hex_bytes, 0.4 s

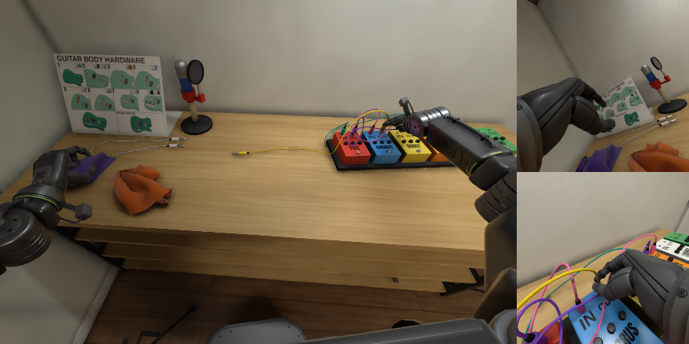R 470 444 619, -37 74 56, 83 0 55, 0, tips 17 34 103, 20 47 106, 5 37 55, -8 34 50, -18 34 45. L -394 341 329, -3 63 78, 22 76 -61, 15, tips 13 -20 105, 13 -59 105, 6 -37 62, -8 -34 55, -18 -33 50. Base. Head -6 49. Camera 556, 0 75 66, 100 0 0

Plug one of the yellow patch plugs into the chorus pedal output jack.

7EB7FB832800800800FE88008008008008008007FF80C7ED8028167E07FB80B7EC8018017FB800800800CFE800800800800800800800800800800800800800800800800800800800800
